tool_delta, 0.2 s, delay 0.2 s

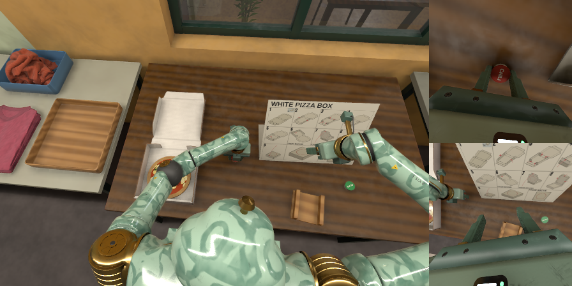R 330 690 304, -9 92 39, 98 1 21, 68. L 68 982 389, -1 100 0, 100 1 -7, 38. Base. Camera 997, -3 90 43, 100 3 0

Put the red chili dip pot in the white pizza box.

R500500500 L501500477500500500497 B500500500
